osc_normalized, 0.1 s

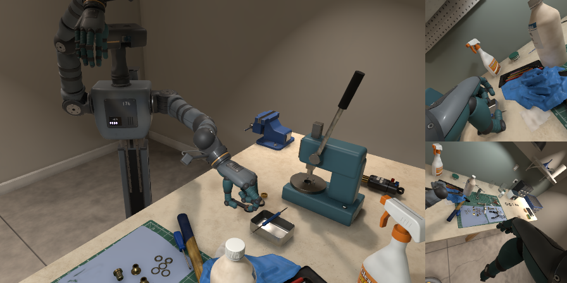R 382 13 455, 0 0 -100, 100 0 0, 96, tips 15 -12 123, 21 106 124, 4 106 125, -13 107 122, -28 104 102. L 669 399 109, 22 17 -96, -65 -70 -28, 22, tips 16 -22 106, 17 -72 108, 6 -44 74, -10 -41 66, -21 -39 60. Camera 1330 240 619, -90 10 -42, 10 99 2

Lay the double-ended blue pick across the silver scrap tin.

[0.000, 0.000, 0.000, 0.000, 0.000, 0.000, -1.00, 0.000, 0.000, 0.000, 0.000, 0.000, 0.000, 0.000, 0.000, 0.000, 0.000, 0.000, 0.000, 0.000, 0.000, 0.000, -0.019, -0.011, 0.032, 0.000, 0.000, 0.000, 0.53, 0.000, 0.000, 0.000, 0.000, 0.000, 0.000, 0.000, 0.000, 0.000, 0.000, 0.000, 0.000, 0.000, 0.000, 0.000]
